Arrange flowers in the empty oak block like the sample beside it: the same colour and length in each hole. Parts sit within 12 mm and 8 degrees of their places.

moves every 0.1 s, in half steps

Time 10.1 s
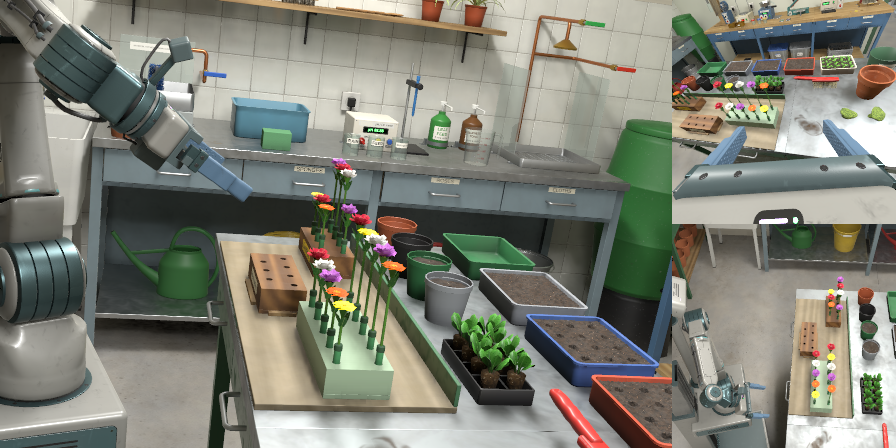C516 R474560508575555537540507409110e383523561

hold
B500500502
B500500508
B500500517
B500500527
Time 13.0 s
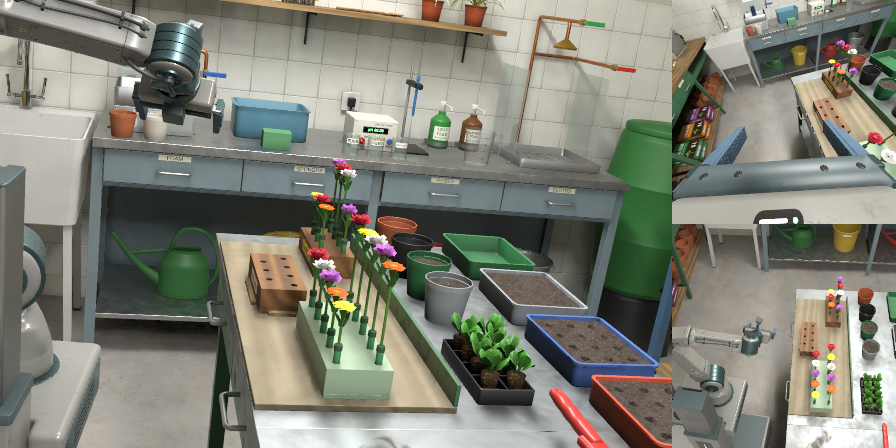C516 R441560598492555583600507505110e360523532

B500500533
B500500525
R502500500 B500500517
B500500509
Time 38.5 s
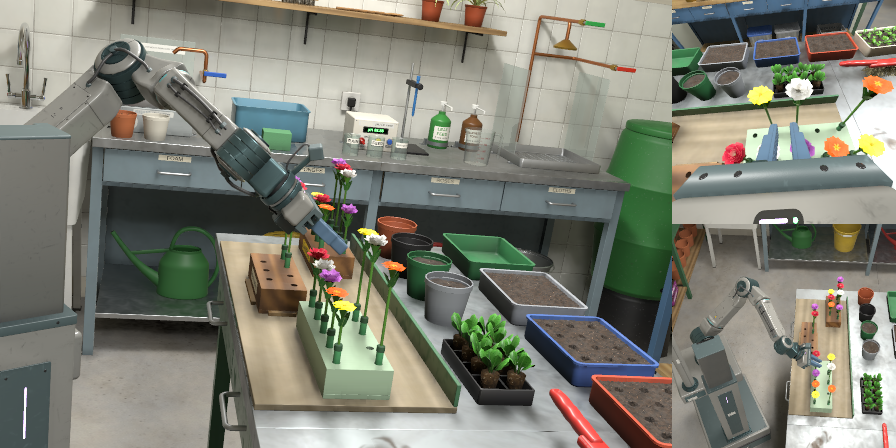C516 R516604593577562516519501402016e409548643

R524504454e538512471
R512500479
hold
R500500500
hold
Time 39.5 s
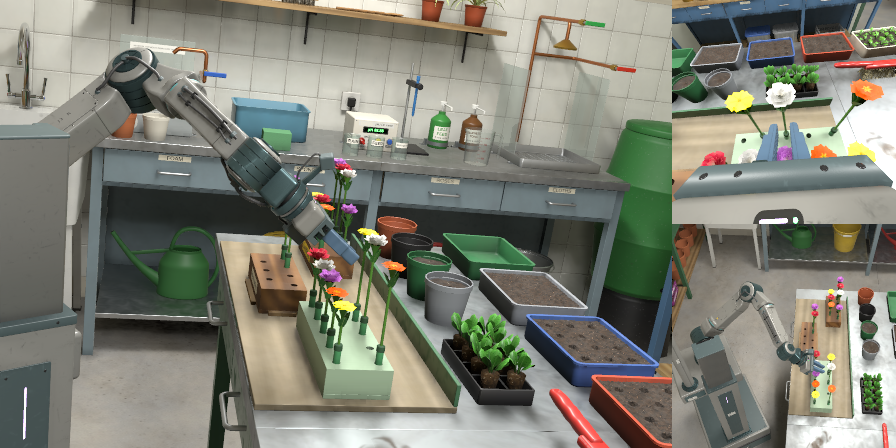C516 R522607587577562515519500402016e416552639

R549544510
R542536507
R530526506
R516512503
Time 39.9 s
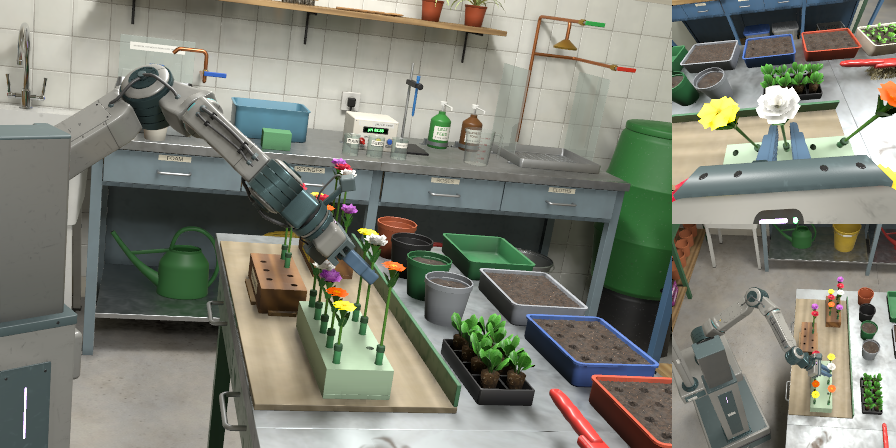C516 R530614589577562515519500402016e422558638

hold
hold
R498500500500500500497
R500500502500500500496e502506504
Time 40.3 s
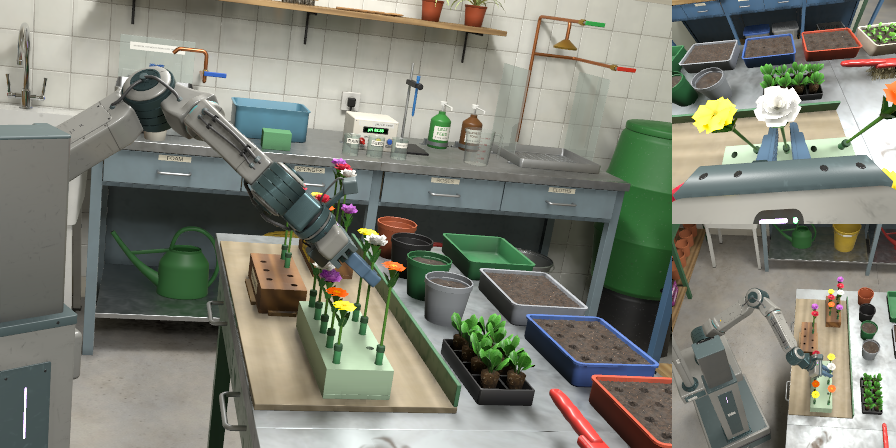C516 R531615589577562515519500402016e423559638

hold
R500500500
hold
hold
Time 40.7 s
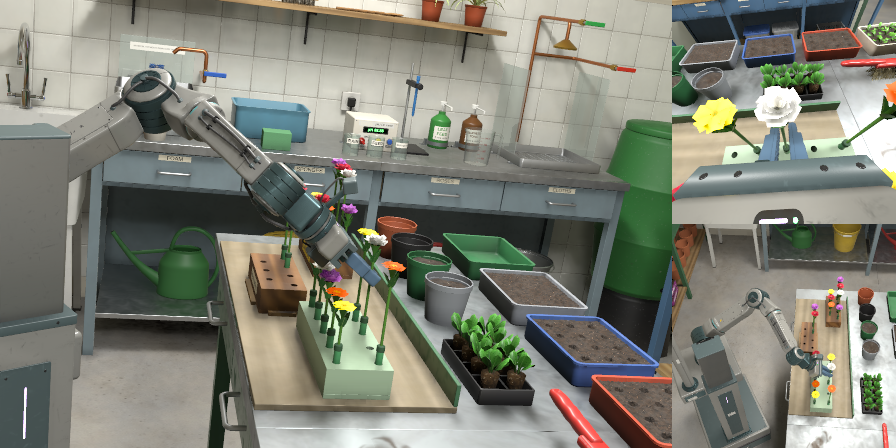C516 R531615589577562515519500402012e423560638

R500500500500500500497
hold
R500500500500500500497
hold
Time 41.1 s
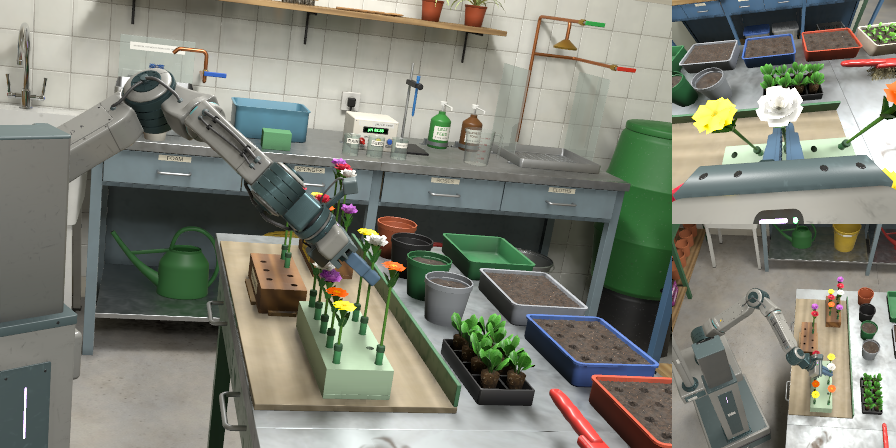C516 R531615589577562515519500402005e423560638

hold
hold
hold
R500500500500500500508
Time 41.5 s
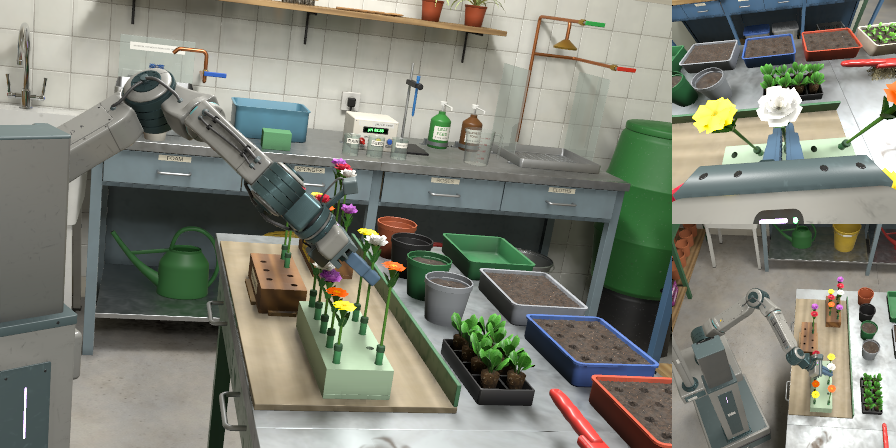C516 R531615589577562515519500402005e423560638

hold
hold
hold
hold
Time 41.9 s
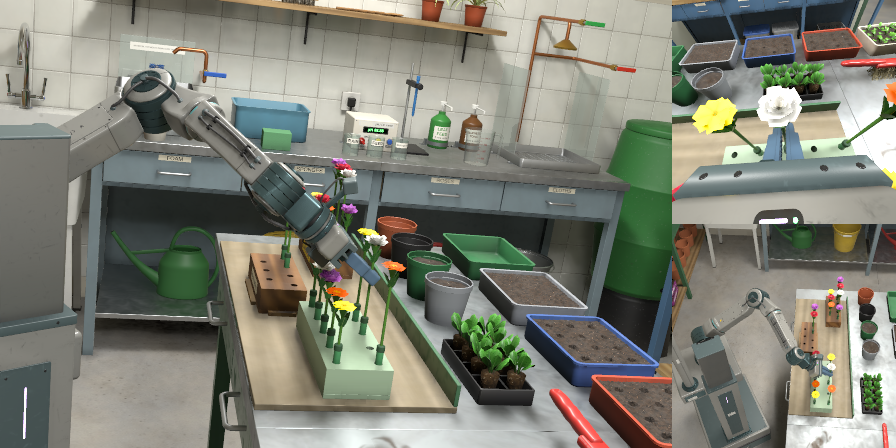C516 R531615589577562515519500402005e423560638

hold
hold
hold
hold
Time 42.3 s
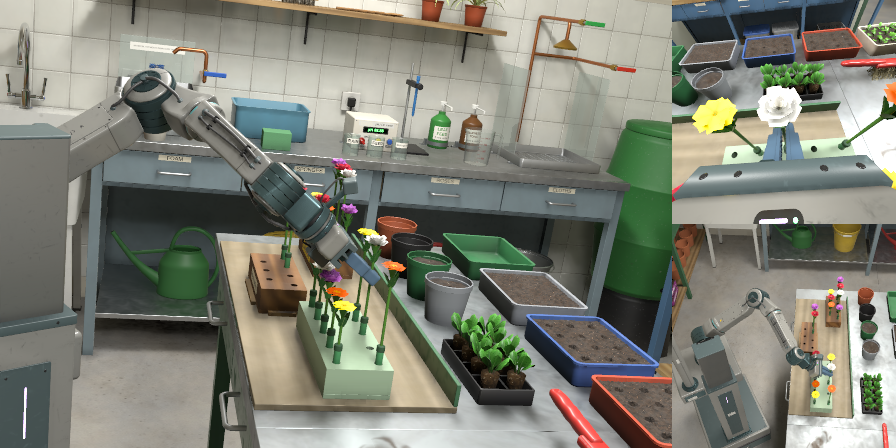C516 R531615589577562515519500402005e423560638

hold
R500478500
R500456500
R500438500
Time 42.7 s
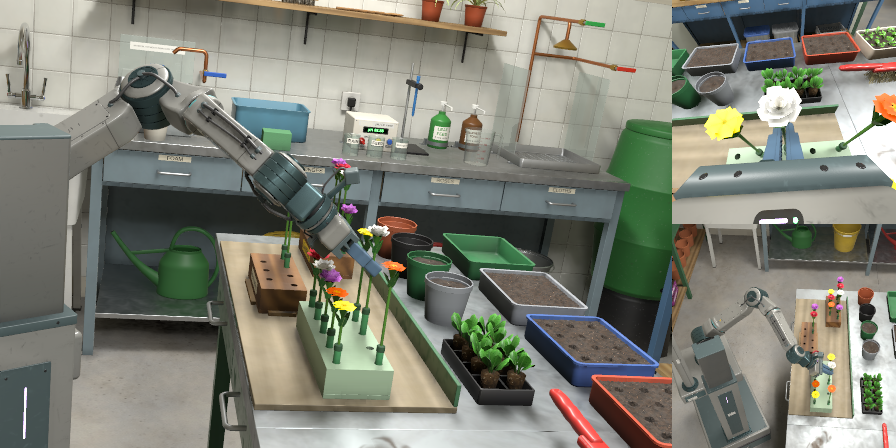C516 R531609589577562515519500402005e422558638

R498434502e484480495
R496422504e480478496
R490412505e474472498
R477404512e464462501
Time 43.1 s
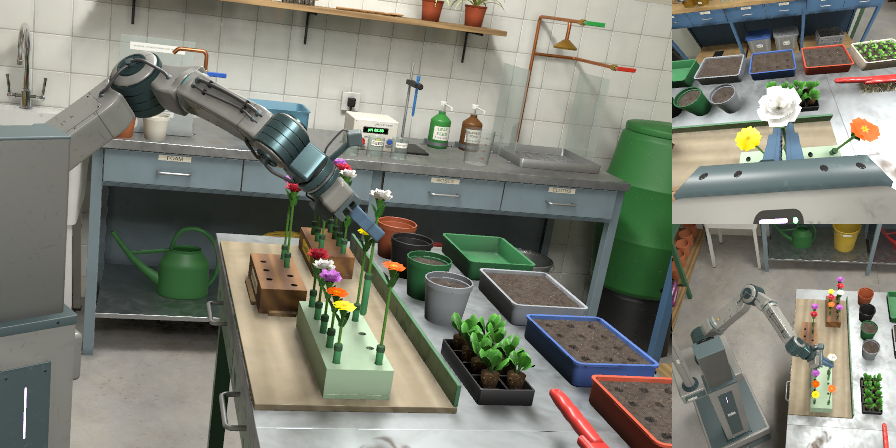C516 R530595590577562515519500402005e418553637

R464404523e451458510
R453410540e438460521
R447422556e431466531
R446442574e426476542
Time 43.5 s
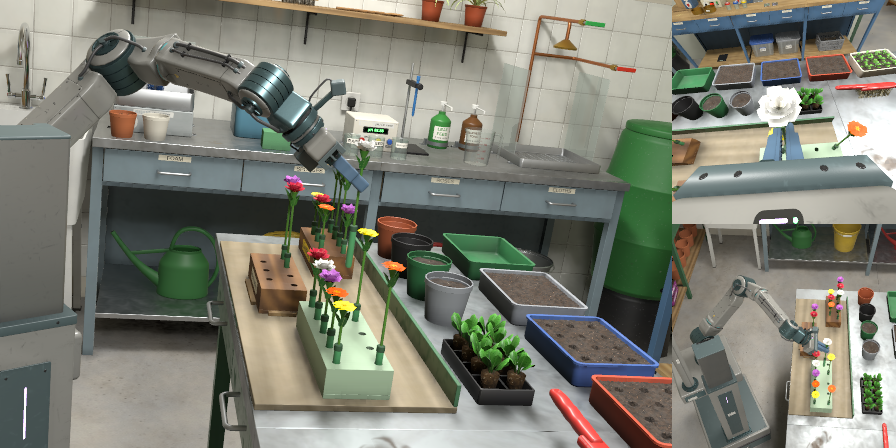C516 R520575599577562515519500402005e406545641

R447462588e426486550
R450484596e427498556
R454502599e431506559
R458520599e435514559
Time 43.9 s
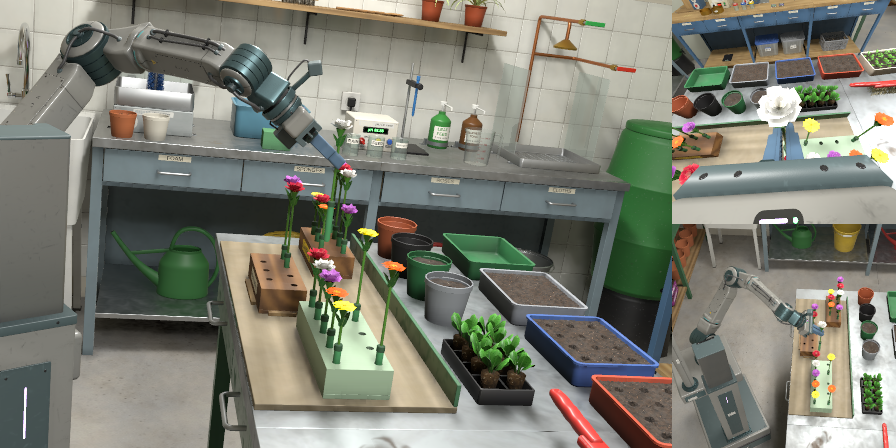C516 R510573618577562515519501402005e391543652

R462532599e439522557
R464542595e443528556
R465550592e446532552
R465560588e448534548
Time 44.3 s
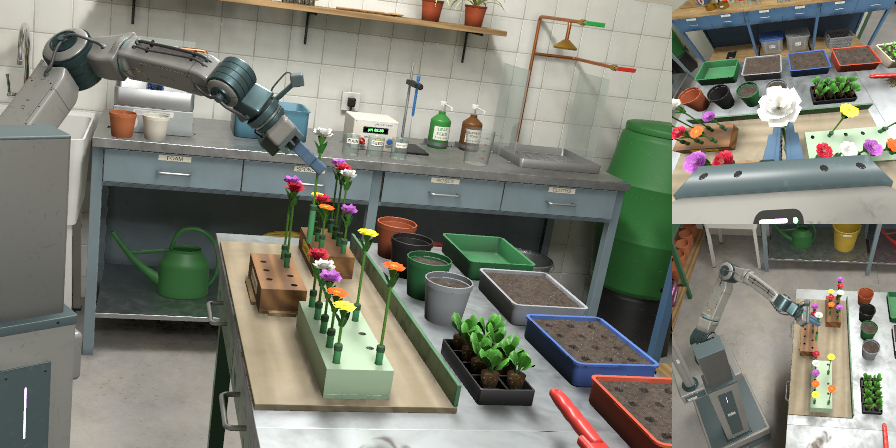C516 R503582638577562515519501402005e379549664

R468568580e452536544
R473574568e461536539
R476576552e469534534
R483564533e482526525
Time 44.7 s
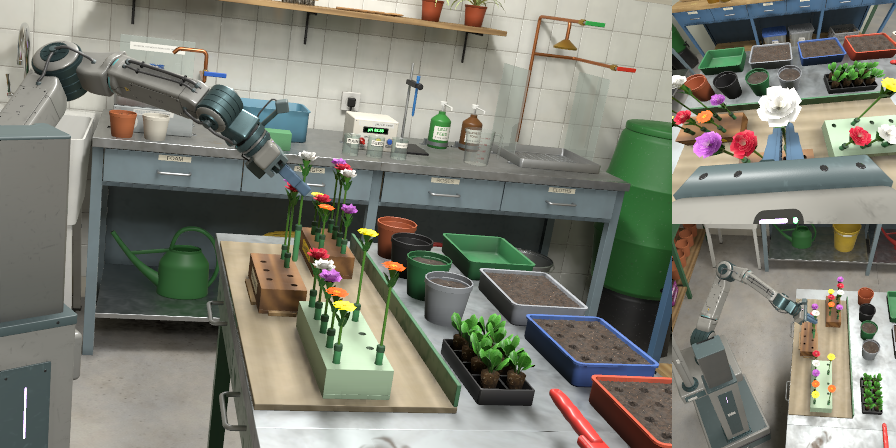C516 R498595650577562515519501402005e370556672

R491546515
R498524504
hold
hold
hold
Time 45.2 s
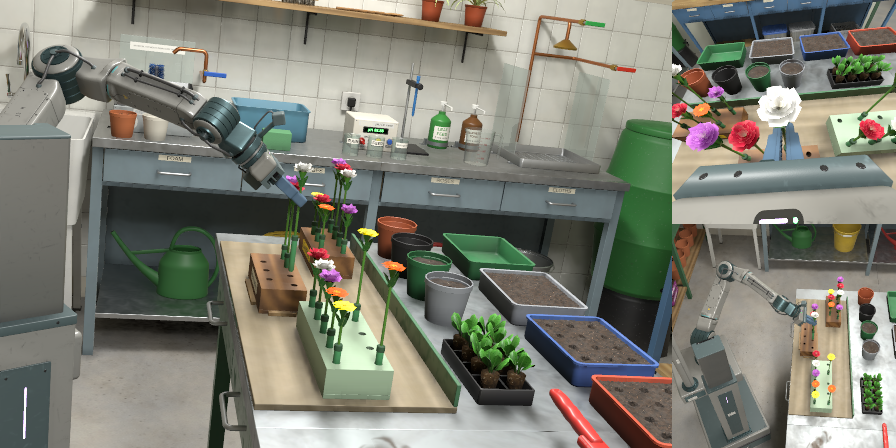C516 R497602652577562516519501402005e369558674

hold
R500506500
R500514500
R502516498
R500516498
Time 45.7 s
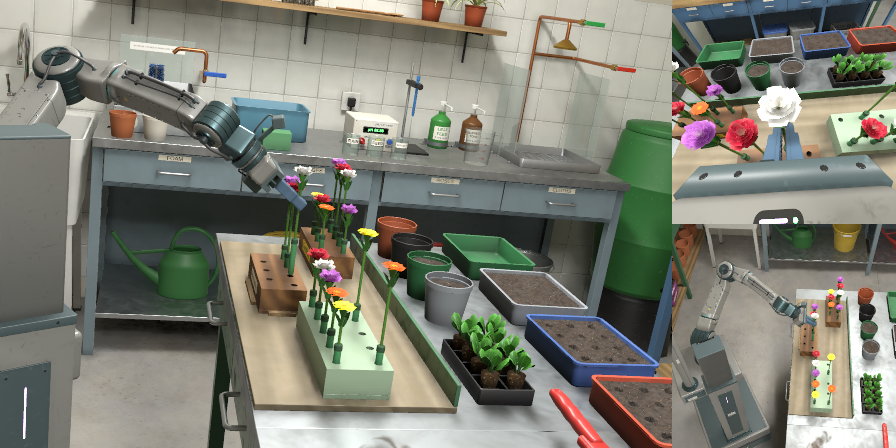C516 R497603652577562516519501402005e370559674

R500520498
R498528500
R500534500e507518511
R500540500e507522513
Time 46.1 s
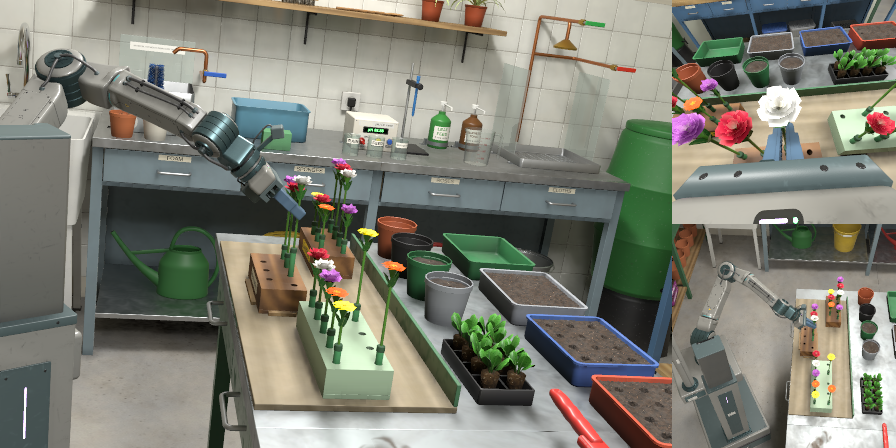C516 R497608652577562516519501402005e371560675

R500536500e507520511
R498526500
R498514500
hold
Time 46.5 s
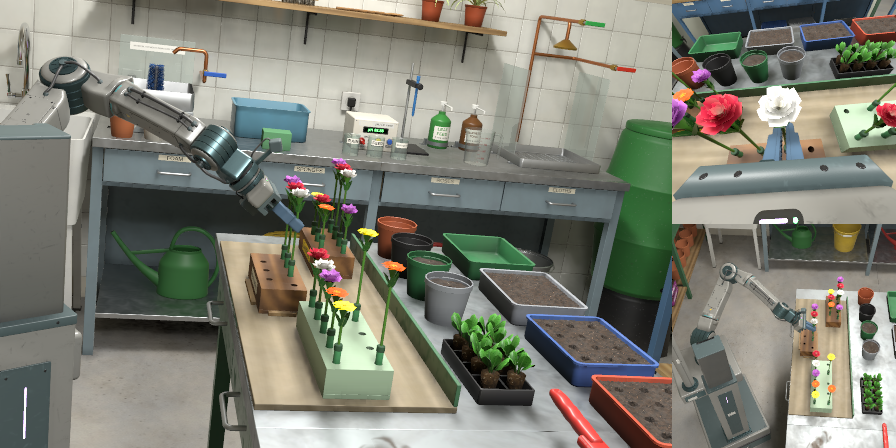C516 R497615652577562516519501402005e372564677

hold
hold
R500498500500500500511
hold
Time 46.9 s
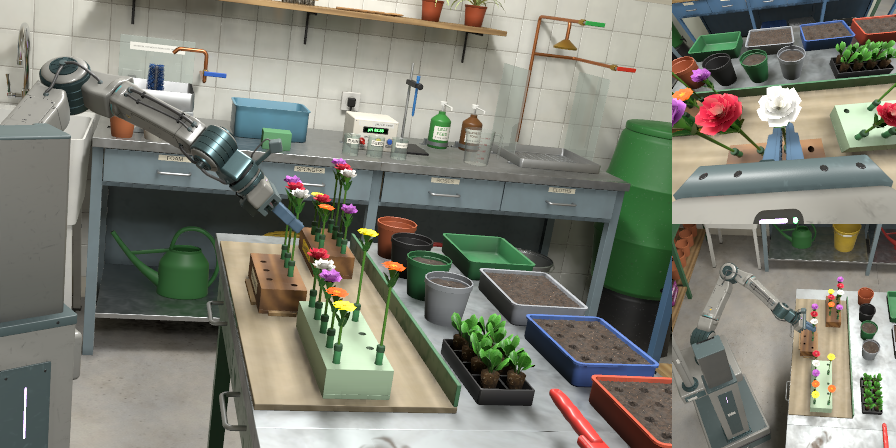C516 R497615652577562516519501402005e372563677

hold
hold
hold
hold
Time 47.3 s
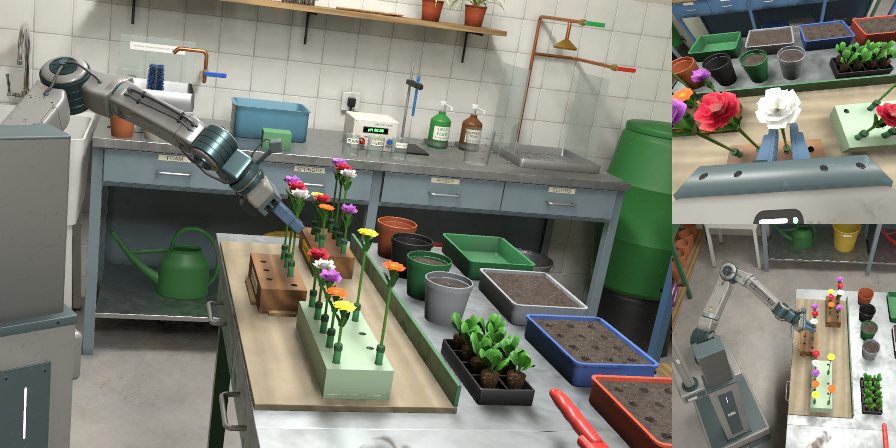C516 R497615652577562516519501402016e372563677

hold
hold
hold
R484486497
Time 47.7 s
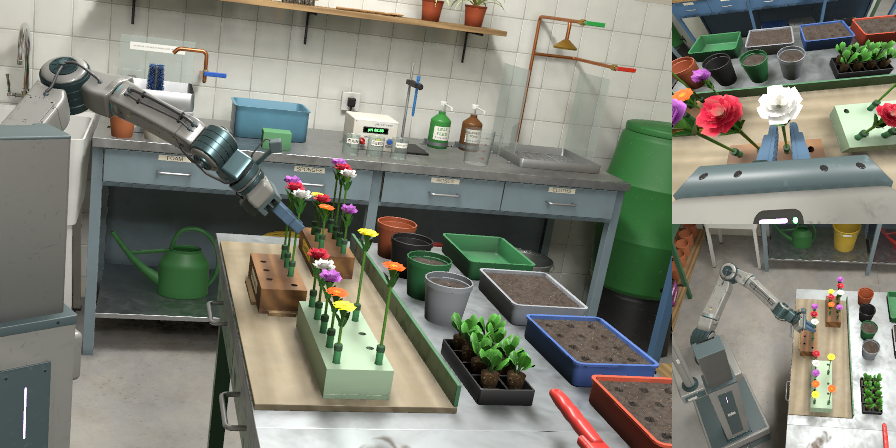C516 R497615652577562516519501402016e372563677

R467470491
R449458484e451470488
R446456472500500500506e451470486
R456468442e472468480
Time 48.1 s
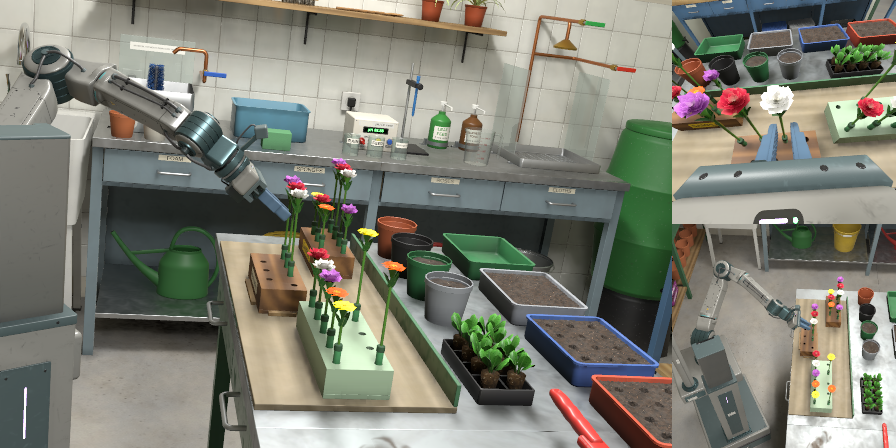C516 R488607649577562516519501402022e363558675

R471482413e504464472
R494502395e538468471
R510516392e566474471
R524530396500500502500e587484469
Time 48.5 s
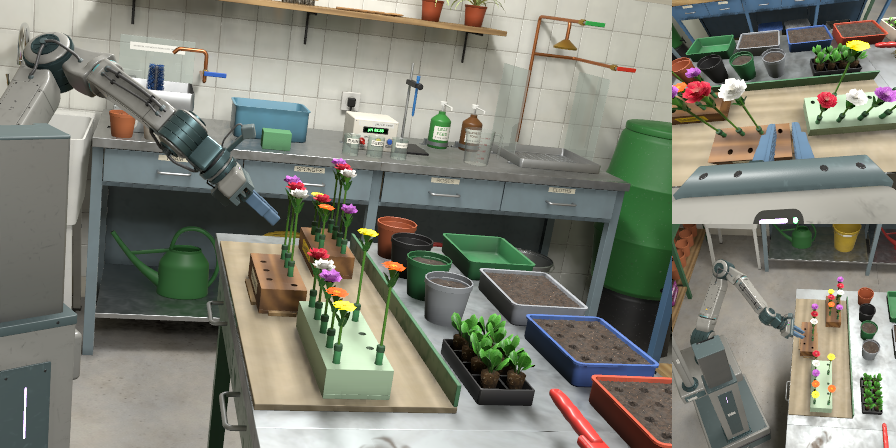C516 R485607630577562516519501402022e369552669

R532534398e597492466
R536538399e603498460
R538538399e606504456
R538540401e606510452
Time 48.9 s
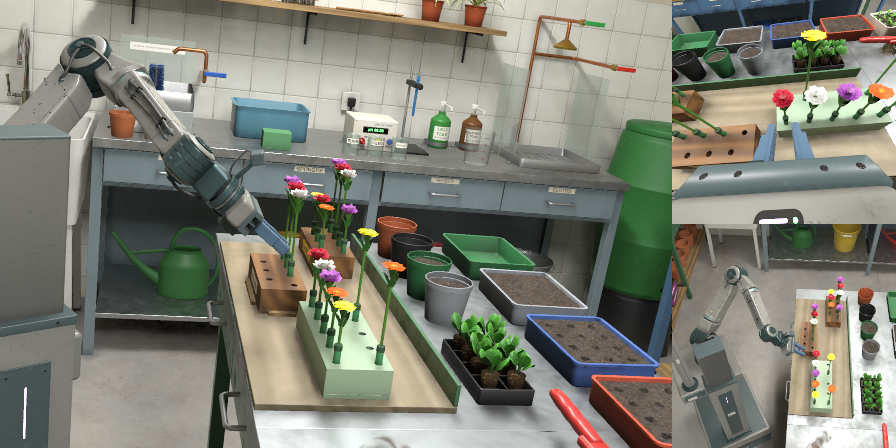C516 R492614609576562516520501402022e390551661

R538540403e602516448
R535538406498500502500e595518445
R533534412e584522446
R523526432e564520457
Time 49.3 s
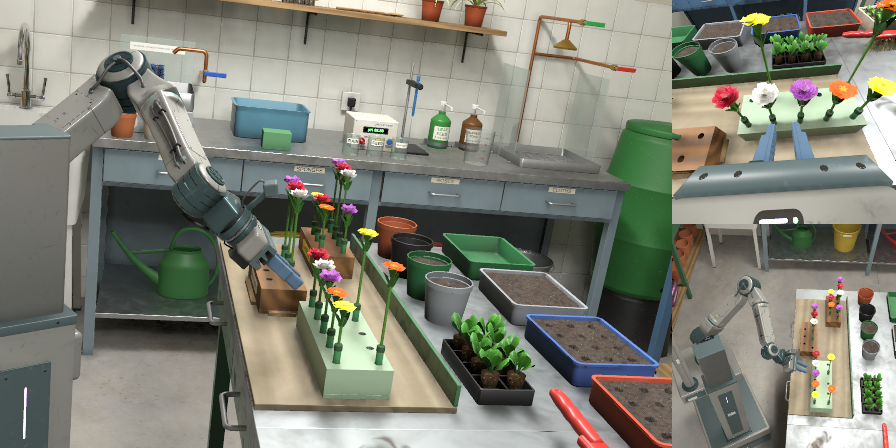C516 R499621592576563515520500402022e410555649

R516518455e543514469
R508506479e519506485
hold
hold
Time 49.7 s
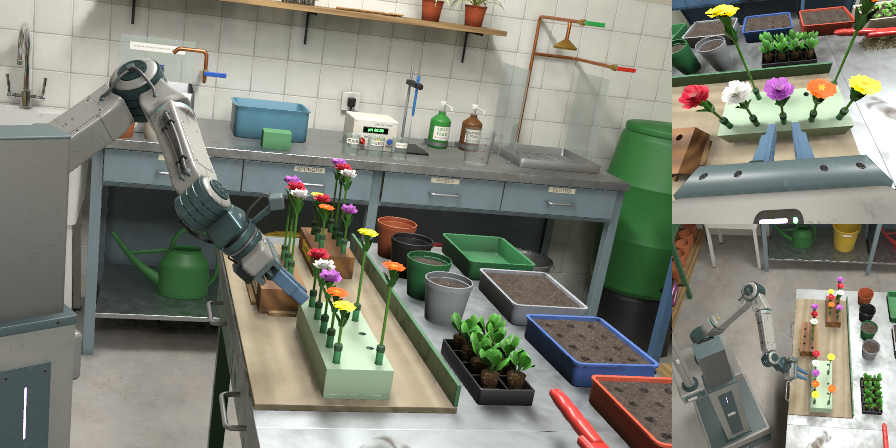C516 R502624583576563515520500402022e416556645

hold
hold
R514512503
R531526508
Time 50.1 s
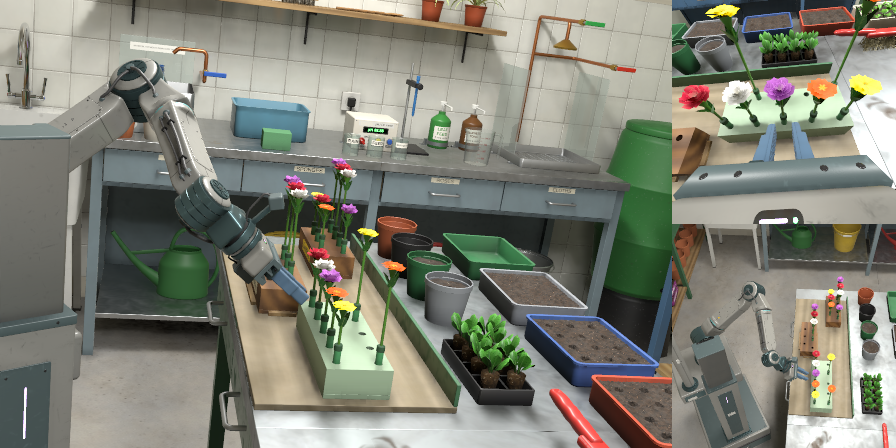C516 R502624583576563515520500402022e416557645

R547540510502500500500
R551544510
R542538507e530538502
R529526508
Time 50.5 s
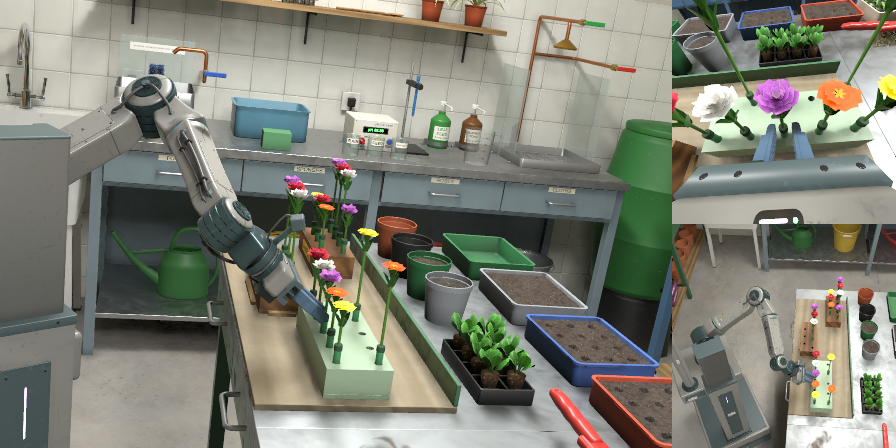C516 R512633585576563516520501402022e423564644

R516514505
hold
hold
R498498500500500500490
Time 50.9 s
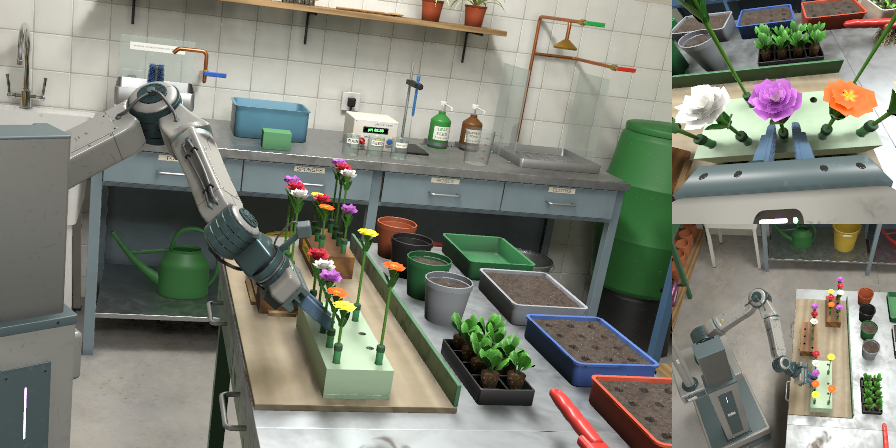C516 R514635586576563516520501402022e424566645

hold
hold
hold
hold
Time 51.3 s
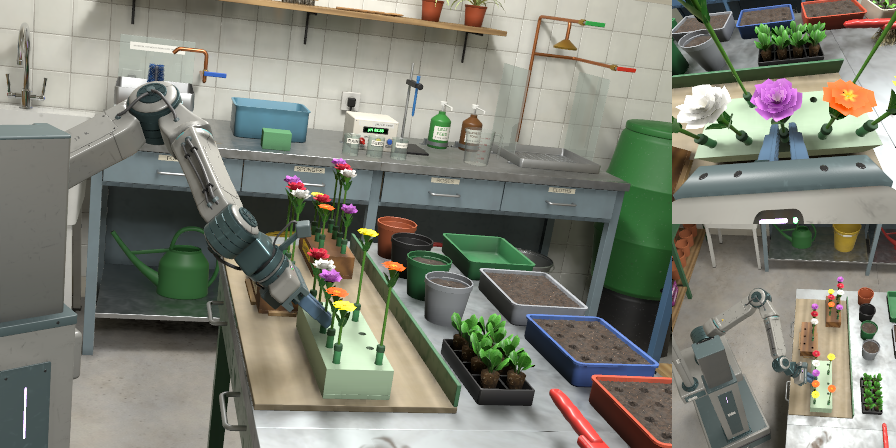C516 R514635586576563516520501402013e424566645

hold
hold
hold
hold
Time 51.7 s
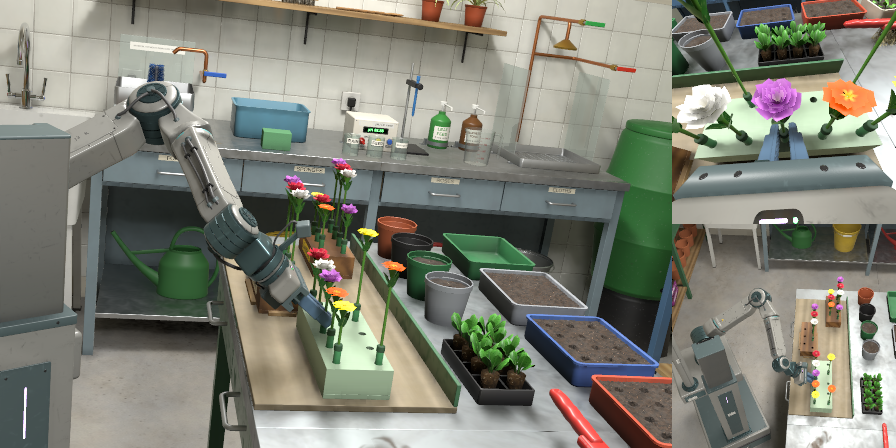C516 R514635586576563516520501402013e424566645

hold
hold
hold
hold
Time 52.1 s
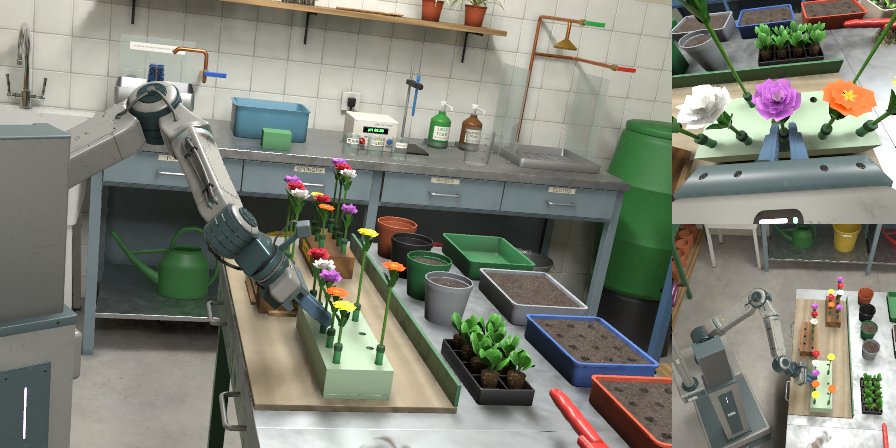C516 R514635586576563516520501402013e424566645

hold
hold
R500476500
R500452500
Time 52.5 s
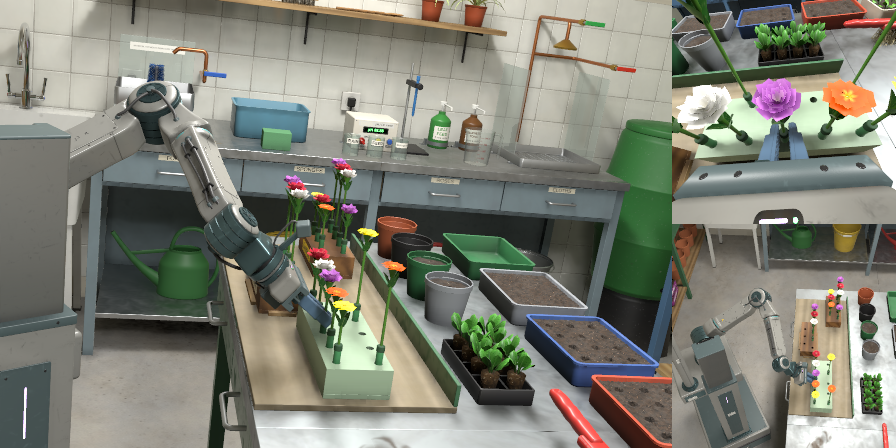C516 R514633586576563516520501402013e423565645

R500434500e476468498
R498430502e472468502
R483422509e457458507
R463416517e441446513
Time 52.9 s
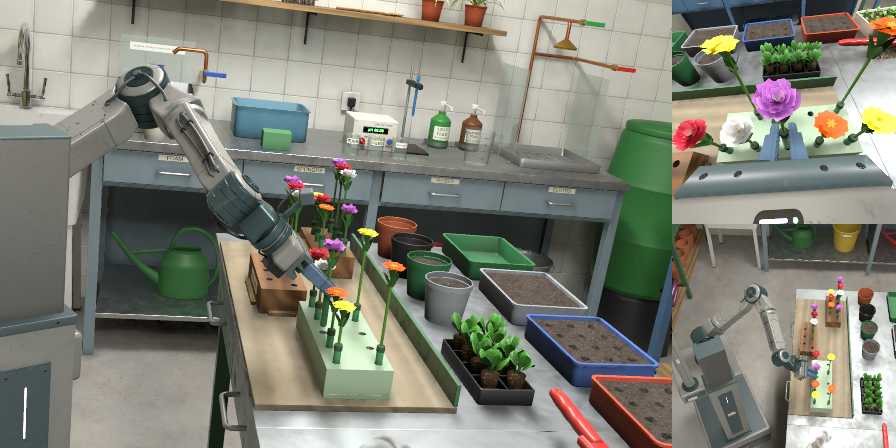C516 R513619586576563516520501402013e417558644

R445420540e419448530
R441434566e406456543
R449452590e403474555
R462470603e409490561
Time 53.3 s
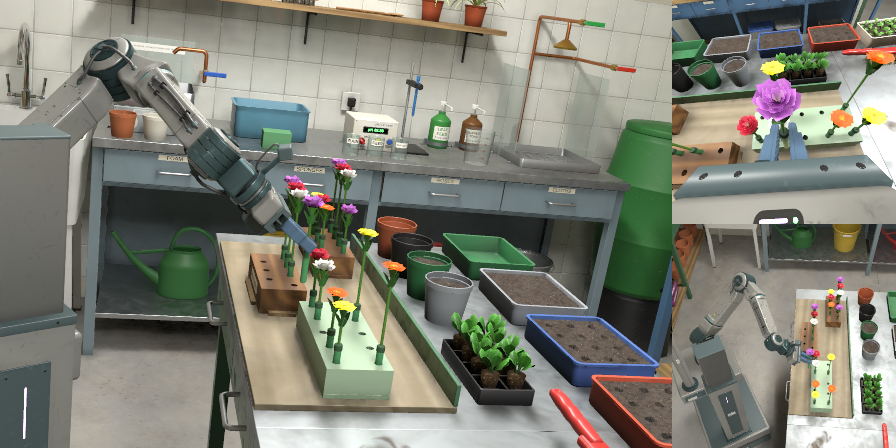C516 R502605598576563516519501402013e399549652

R477492613e421510562
R489510615e433522559
R497528612e447532556
R501542608e460538551
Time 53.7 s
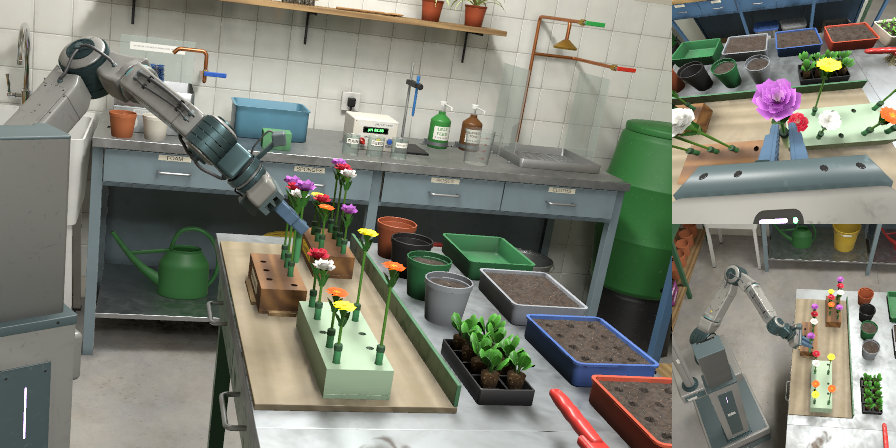C516 R499606622576563516519501402013e385552665

R502558596e472544548
R502566580500500500500e481546543
R500560552e492540531
R500546526
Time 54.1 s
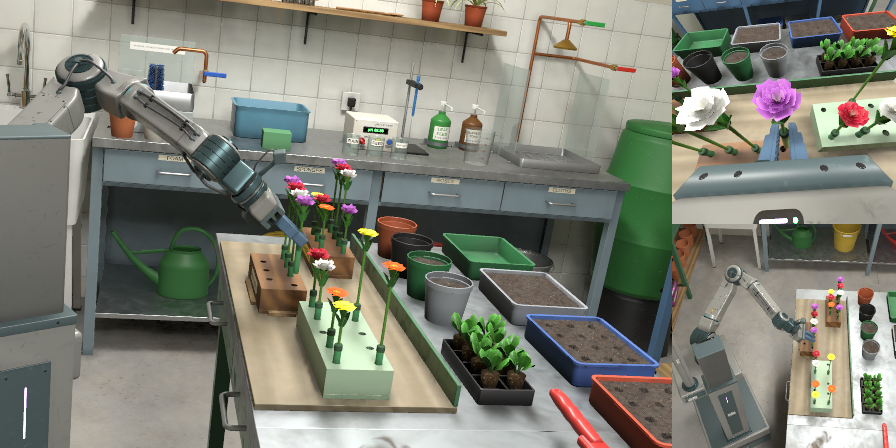C516 R499618638576563515519501402013e381561673

R499524508
hold
hold
hold
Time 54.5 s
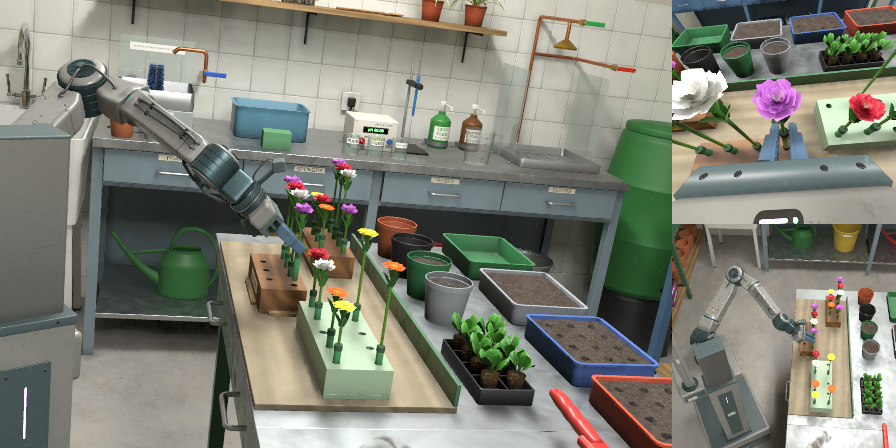C516 R499621640576563516519501402013e382563674

R500506500
R500514502
R500516502
R500516500
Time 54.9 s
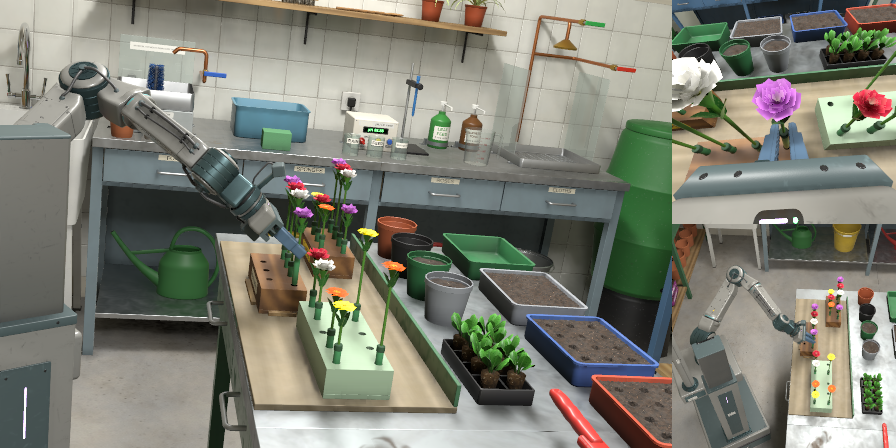C516 R499624640576563516519501402013e382564675

R500520498
R500528500
R500536500
R498540500e509532515
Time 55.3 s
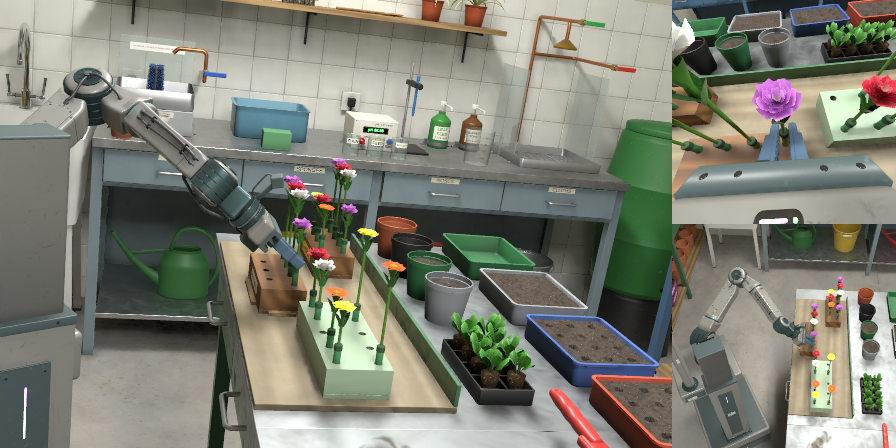C516 R499630640576563516520501402013e384567676

R498536498
R500526500
R500512500
R500504500
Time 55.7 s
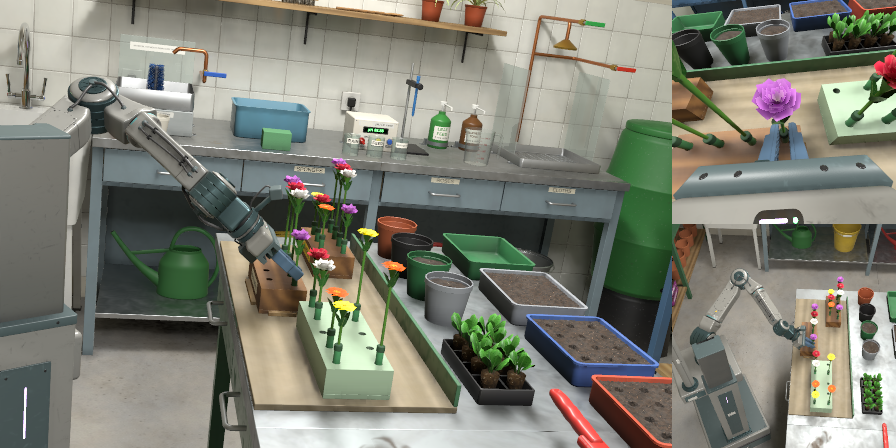C516 R499635640576563516520501402013e385572678

hold
hold
R500500500500500500509
hold
hold
